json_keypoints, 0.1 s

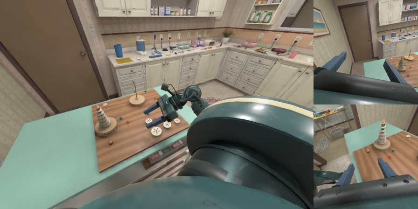R 342 -240 1026, 45 74 -50, 86 -51 2, 70. L 338 367 1315, 93 -35 -7, -35 -86 -38, 110. Base. Head -43 40. Camera 91 -58 1362, 56 -52 -64, -68 -73 0
{"right": {"points": [288.3, -328.8, 1086.2, 303.4, -217.1, 1025.2, 380.9, -262.9, 1027.0]}, "left": {"points": [225.9, 409.8, 1323.5, 314.9, 311.7, 1290.6, 360.8, 423.0, 1339.8]}, "base": [0.0, 0.0, 0.000], "head": [-0.752, 0.698]}

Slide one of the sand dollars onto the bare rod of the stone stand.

{"right": {"points": [278.3, -340.4, 1057.7, 303.3, -235.9, 987.8, 374.2, -291.3, 988.3]}, "left": {"points": [225.7, 409.6, 1323.4, 314.7, 311.6, 1290.4, 360.5, 422.9, 1339.6]}, "base": [-0.1, -0.1, 0.000]}
